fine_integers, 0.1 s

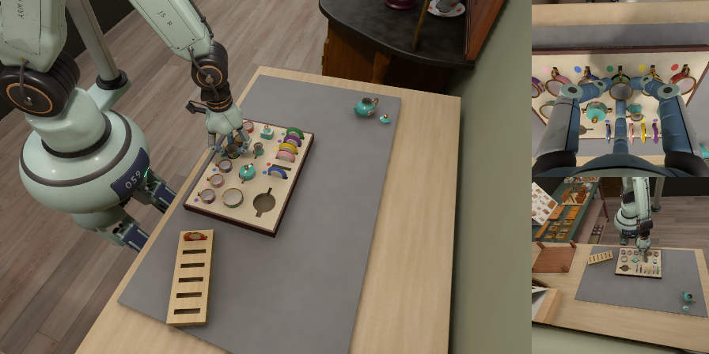R 321 129 65, 0 1 -100, 52 86 1, 30, tips 0 -21 147, 20 12 146, -21 13 146. Base. Camera 660 -344 682, -28 53 -80, 93 36 -8
32150,12898,6475,-8430,-30201,-117,3007,0,-2141,14653,2027,1151,14639,-2066,1293,14588,0,0,0

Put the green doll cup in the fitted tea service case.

32150,12899,6075,-8435,-30208,-126,1548,0,-1130,14219,878,388,14120,-984,588,14082,5,-2,0
